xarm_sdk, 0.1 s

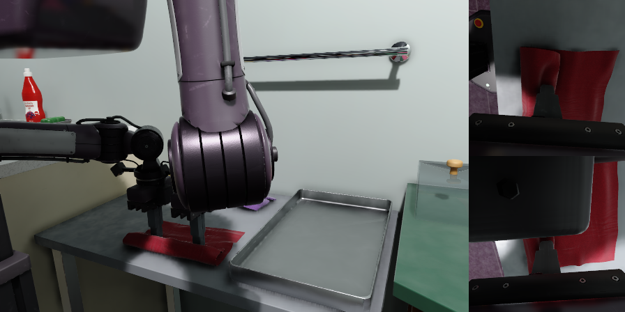R 306 -52 750, 0 0 -100, 100 0 0, 0. L 306 61 749, 0 0 -100, 100 -1 0, 0. Base. Camera -257 -432 1104, 86 44 -25, 44 -90 -4
right.set_servo_cartesian([306.4, -51.6, 750.1, 179.9, 0.0, 89.9])
right.set_gripper_position(0)
left.set_servo_cartesian([306.4, 61.0, 749.2, -179.8, -0.1, 89.7])
left.set_gripper_position(0)
base.move(0.0, 0.0, 0.0)

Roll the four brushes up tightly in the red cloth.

right.set_servo_cartesian([307.3, -51.6, 749.8, 179.9, 0.0, 89.9])
right.set_gripper_position(3)
left.set_servo_cartesian([306.8, 60.8, 749.3, -179.8, -0.1, 89.6])
left.set_gripper_position(4)
base.move(0.1, 0.0, 0.0)
